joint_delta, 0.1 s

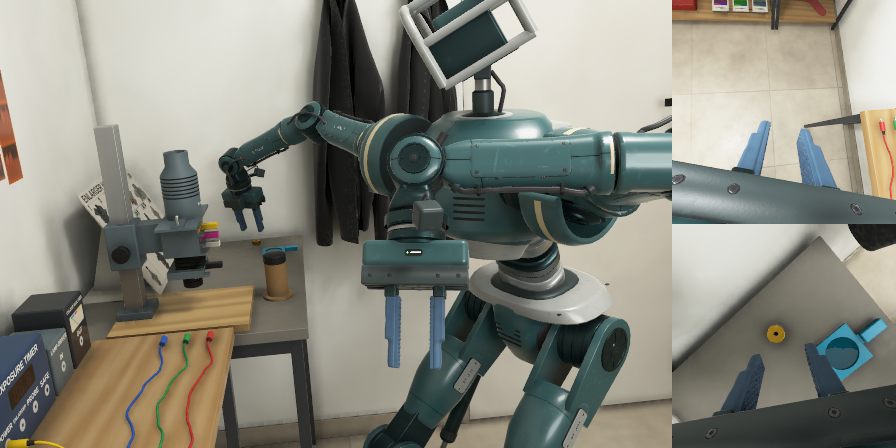R joints 10 103 -59 47 -60 67 -87, 128 -817 66, -23 -14 -96, -53 85 1, 47. L joints 124 59 -114 108 -102 90 -90, 497 354 238, 36 35 -87, 70 -71 0, 32. Torso joints 262. Base. Camera 884 834 562, -51 -81 -27, -83 55 -7

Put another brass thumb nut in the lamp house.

R522492448484527458387500 B500500500
